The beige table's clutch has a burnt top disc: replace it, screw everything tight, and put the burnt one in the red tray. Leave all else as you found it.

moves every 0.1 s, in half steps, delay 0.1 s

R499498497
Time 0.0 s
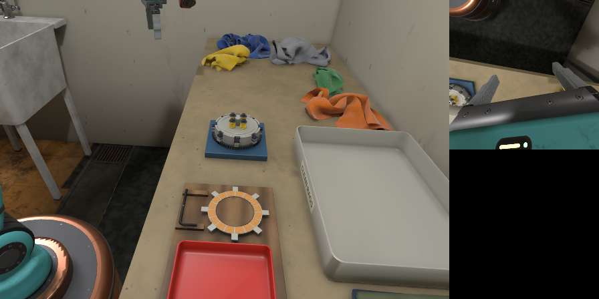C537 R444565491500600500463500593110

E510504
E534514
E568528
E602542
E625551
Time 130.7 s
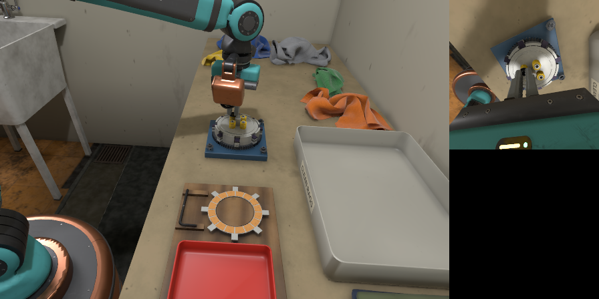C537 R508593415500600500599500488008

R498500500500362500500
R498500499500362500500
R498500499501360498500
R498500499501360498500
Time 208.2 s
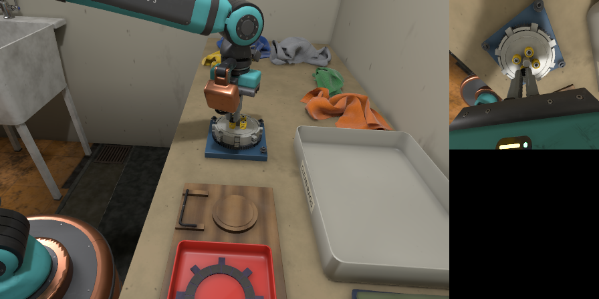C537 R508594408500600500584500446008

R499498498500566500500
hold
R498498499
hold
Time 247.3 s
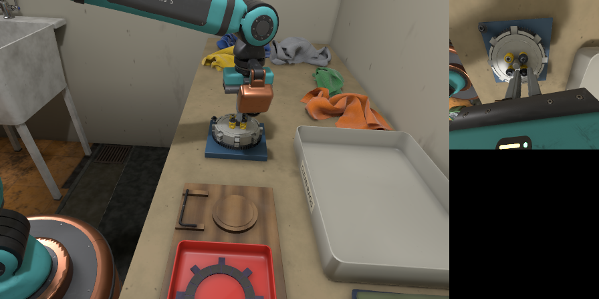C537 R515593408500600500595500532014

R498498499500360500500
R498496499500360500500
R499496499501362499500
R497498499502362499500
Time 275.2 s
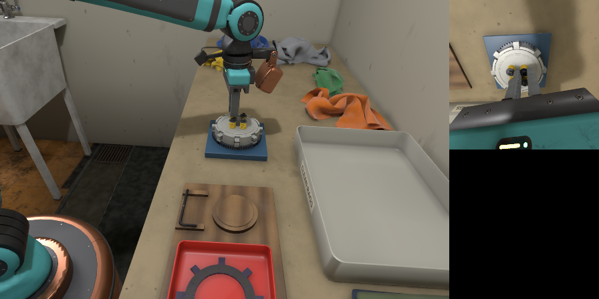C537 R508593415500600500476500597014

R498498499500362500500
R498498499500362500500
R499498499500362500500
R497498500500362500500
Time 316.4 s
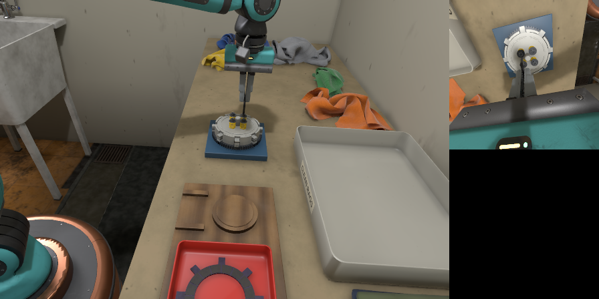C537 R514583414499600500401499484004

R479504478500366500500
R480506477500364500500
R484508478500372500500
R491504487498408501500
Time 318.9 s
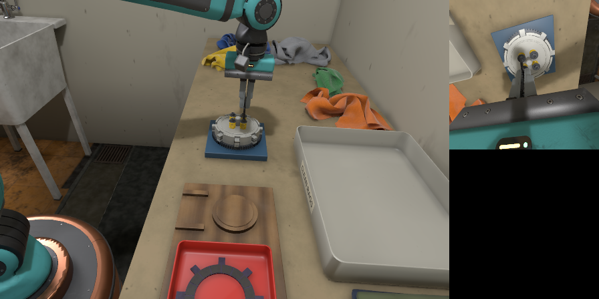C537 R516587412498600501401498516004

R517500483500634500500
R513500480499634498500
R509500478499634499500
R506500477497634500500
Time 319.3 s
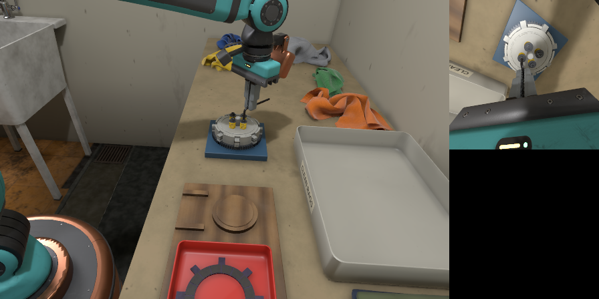C537 R519587410500600503442498581004

R502500477497630501500
R497500479498614500500
R495500482498592500500
R494500485500572500500
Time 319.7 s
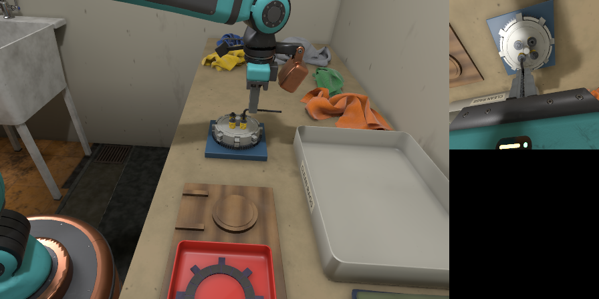C537 R520587406501600501520498598004

R495500489500558500500
R495500491498550501500
R494500492498546501500
R493500492498546501500
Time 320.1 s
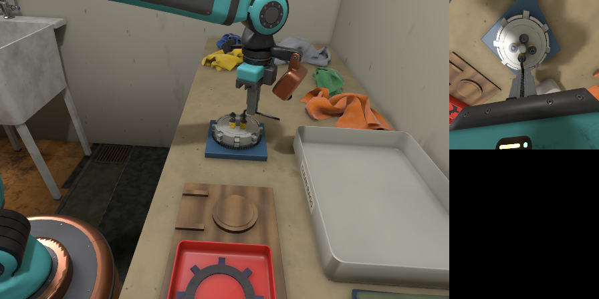C537 R519587405502600501550498587004

R492500491500548500500
R491500492500548500500
R491500492500548500500
R491500494499548501500
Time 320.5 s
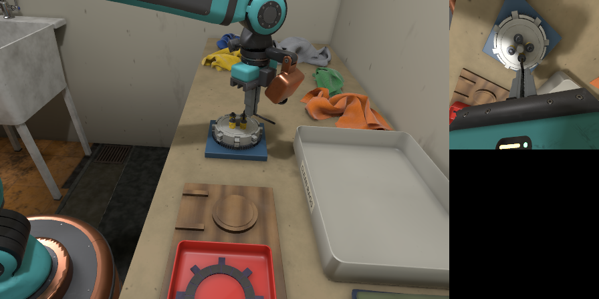C537 R518587404502600501571498571004

R490500494499548502500
R492500494499540502500
R492500494500532500500
R493500496500524500500
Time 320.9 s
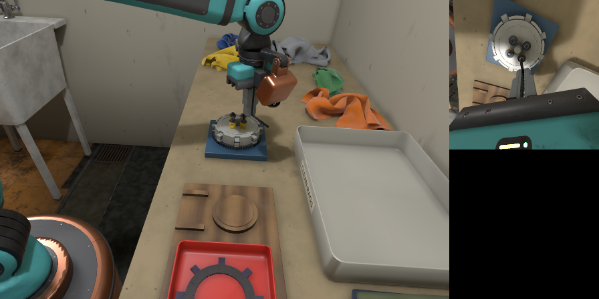C537 R517587403502600500586499550004

R493500496500520500500
R498498499500498500500
hold
hold
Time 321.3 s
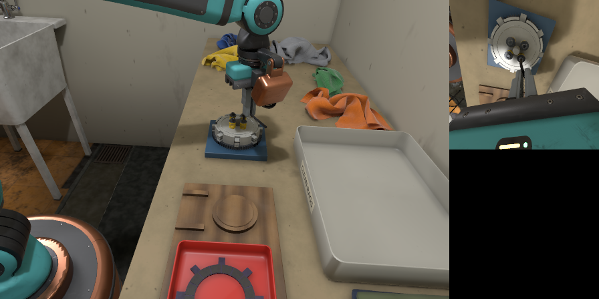C537 R517587403502600500589498545004

hold
hold
R498498499500490500500
R500498500499480502500
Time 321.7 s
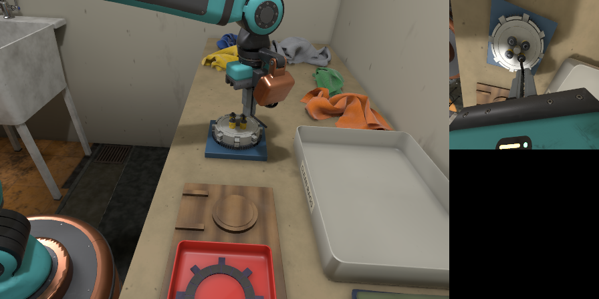C537 R517587403502600500588498547004

R500496500499480502500
R500494500
R498488499
R500482500500492500500
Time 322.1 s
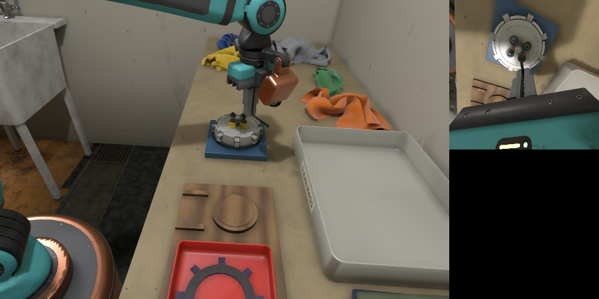C537 R518586403501600500583499555004

R504480505500458500500
R507480512500416500500
R506486522500382500500
R500490528501366499500
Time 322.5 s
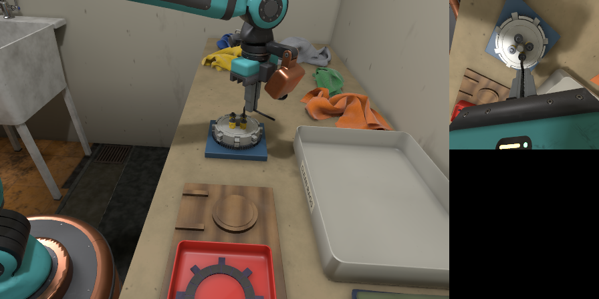C537 R519584404501600500564499577004

R495494532502360499500
R489496535502356499500
R485496538500354500500
R479498538500352500500
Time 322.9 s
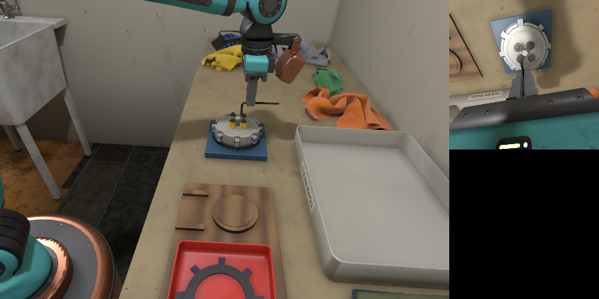C537 R518583410501600501487499599004

R474498533500352500500
R471498528502352501500
R466496524502354501500
R465498518501356502500
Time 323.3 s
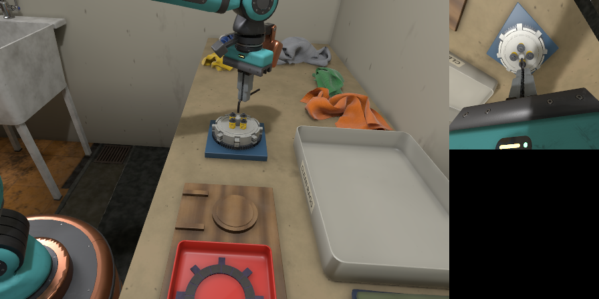C537 R513583416499600501411499545004

R462498514500356500500
R463498510500358500500
R464498504500358500500
R468500499500360500500
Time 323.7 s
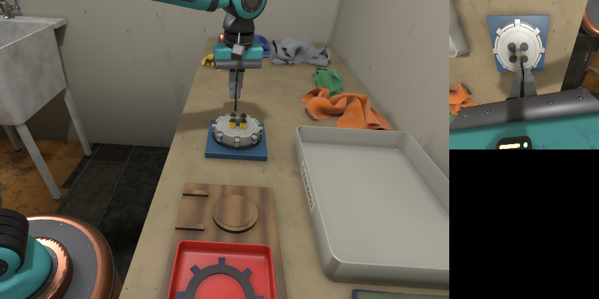C537 R508583418499600500404499473004

R471504491500360500500
R478506486500362500500
R486508486500384500500
R493506490498426501500
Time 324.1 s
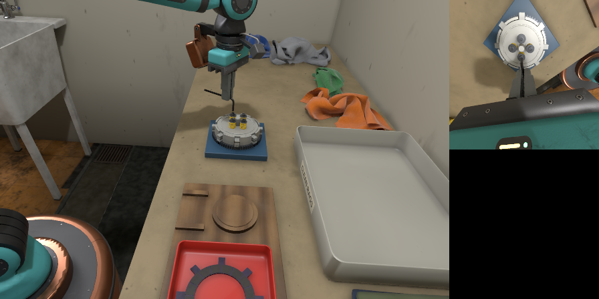C537 R504584417499600500454499411004

hold
hold
R498496499500498500500
hold
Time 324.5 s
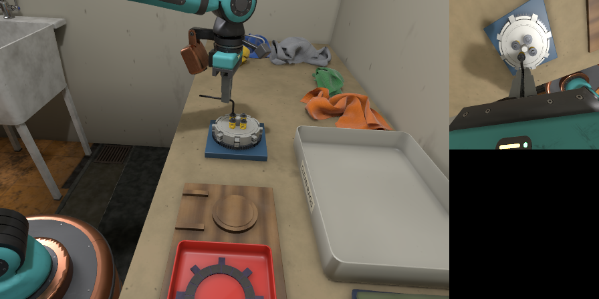C537 R503585416499600499475498403004

hold
R500502500500504500500
R500506502500508500500
R501508502500512500500
R501506502500512500500
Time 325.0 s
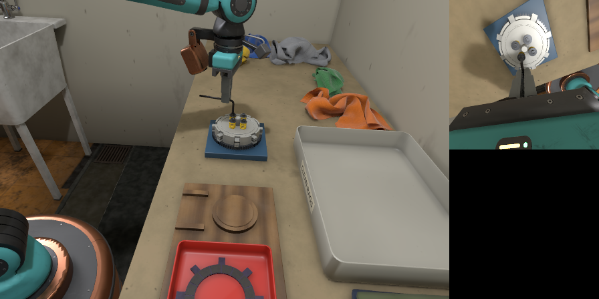C537 R503585416499600499473498404004

R498504501502514499500
R499504503500518500500
R499504504500528500500
R502500506500542500500
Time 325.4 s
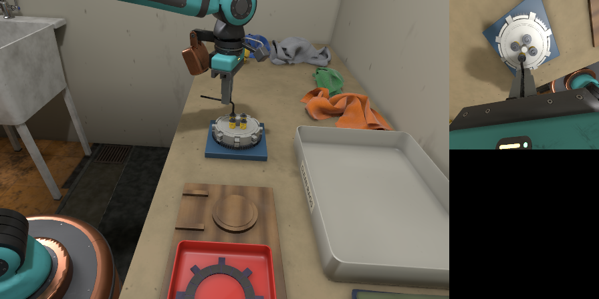C537 R503586417499600499466499406004

R504500509500572500500
R511500513500602500500
R514500515500622500500
R518500511500630500500
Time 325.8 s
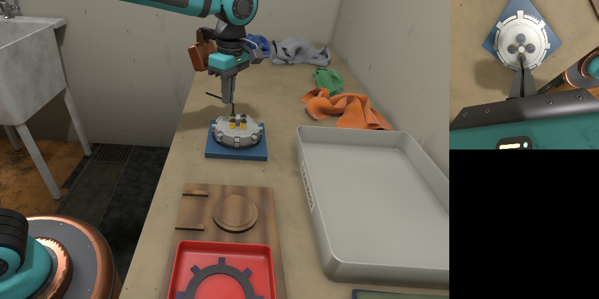C537 R505587419498600499428498431004

R519500508501632498500
R521500502501634498500
R523500498501634498500
R523498494500634498500
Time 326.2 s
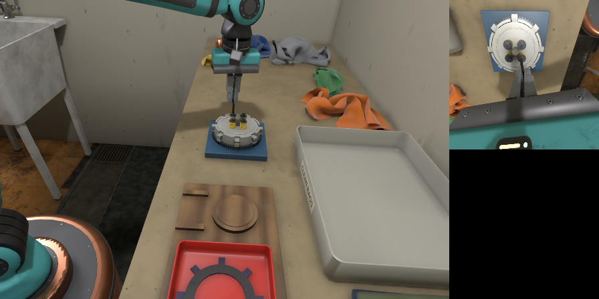C537 R508587420498600500400498491004

R521500490500634498500
R519498486499634498500
R515498482499634498500
R512498480499634498500
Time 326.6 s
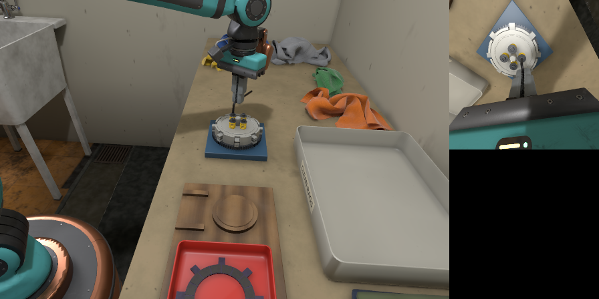C537 R511587419499600501424498565004

R507498478498634499500
R503498477499630497500
R500498479499612498500
R498498482498590498500
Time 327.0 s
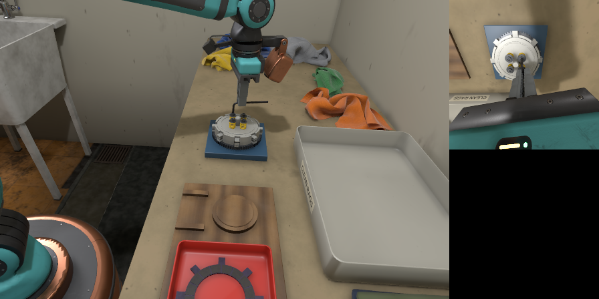C537 R513587415500600501492499600004

R497498486498570500500
R496498489500556500500
R495498491500550500500
R494498492499548498500
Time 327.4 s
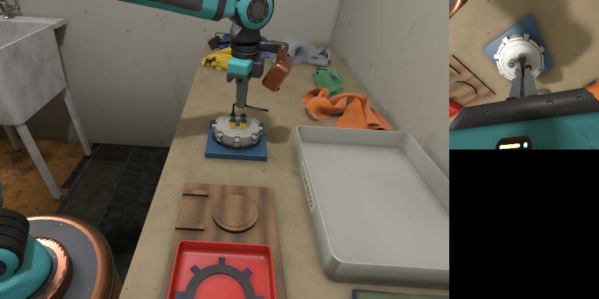C537 R513587413501600501538499592004

R494498492498548501500
R495498491498546501500
R494498492500546500500
R494498492500548500500
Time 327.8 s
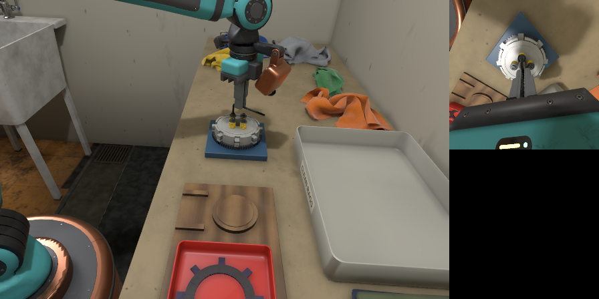C537 R512587412501600500564499576004

R490498492499550499500
R491500492500548500500
R492498494500540500500
R494498495500530500500
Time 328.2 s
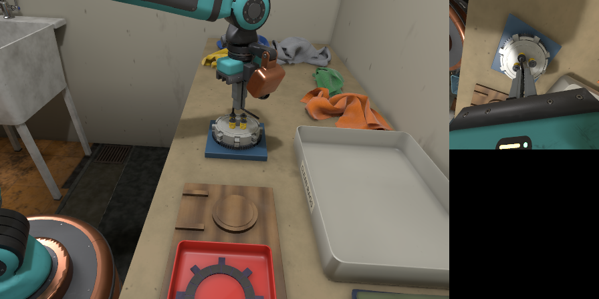C537 R511587411502600500580498559004

R495498497499522502500
R495498497499520502500
R498498499500496500500
hold
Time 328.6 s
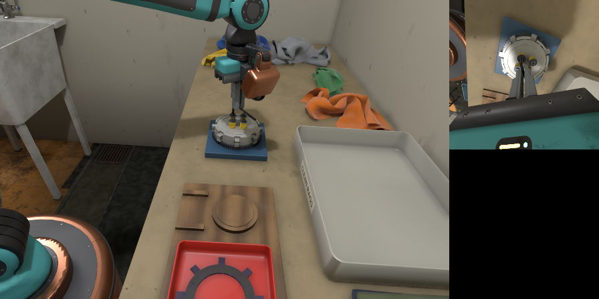C537 R511587411502600500588499548005

hold
hold
hold
R498498499500490500500
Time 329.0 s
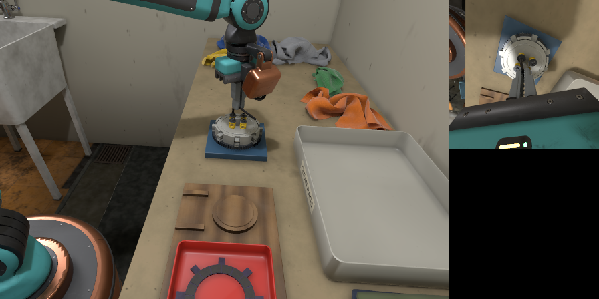C537 R511587411502600500585498552004

R500498500499480502500
R500496500499480502500
R500494500
R500488500500494500500
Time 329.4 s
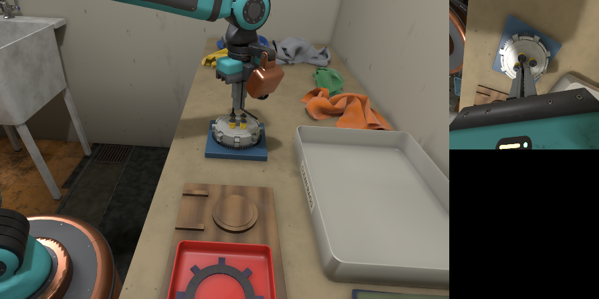C537 R511587411501600500580499560004

R498480496500496500500
R497464488499484502500
R493454470498468503500
R486462440493440505500
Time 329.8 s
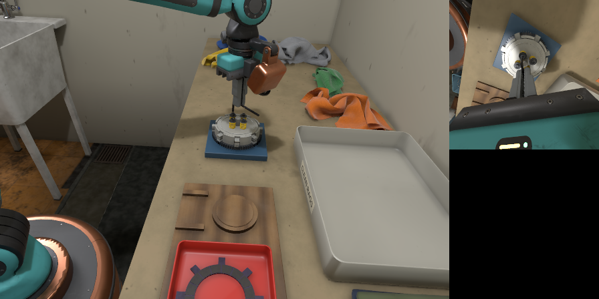C537 R511583410501600500577500564004

R478482411491416508500
R469498389487400507500
R465504380485394506500
R461504379483390502500
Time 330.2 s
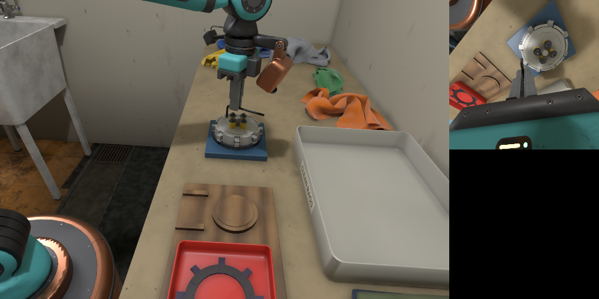C537 R507580393499600493531507595004

R459506379484390501500
R457506379484388498500
R455508379482390496500
R450506380483388491500
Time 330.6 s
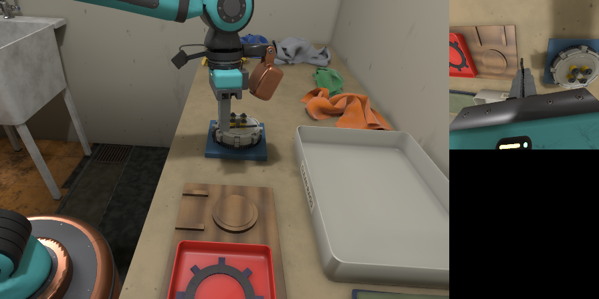C537 R501582375505599486475515596004

R447506380484390490500
R448508383488394489500
R451514388489400489500
R457532404492406488500
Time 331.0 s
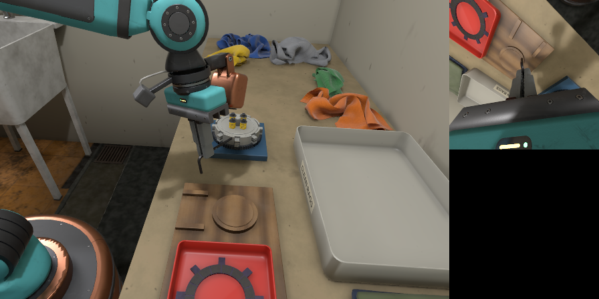C537 R493583354520597486425525561004

R461552423494412487500
R470564450495426489500
R479562471497440491500
R489544488499462494500
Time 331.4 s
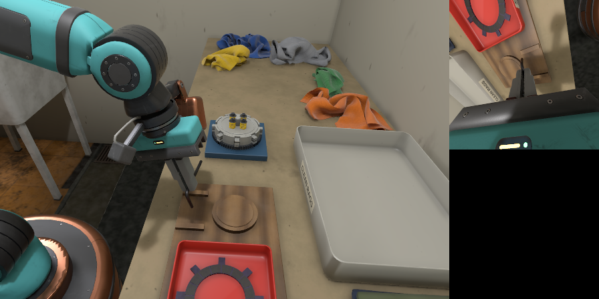C537 R487592342532595496407532517004

R493524495499480496500
hold
hold
hold
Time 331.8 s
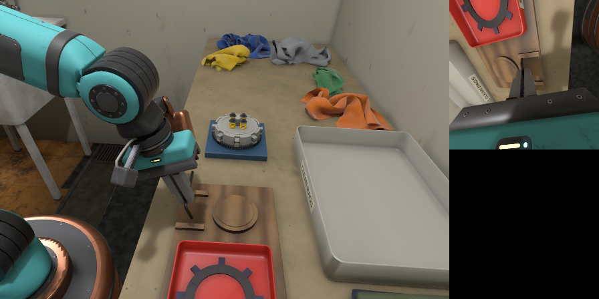C537 R486597341534594499406534505004

R498512502500498500508
R500526504
R500534502
R498528500500498500500
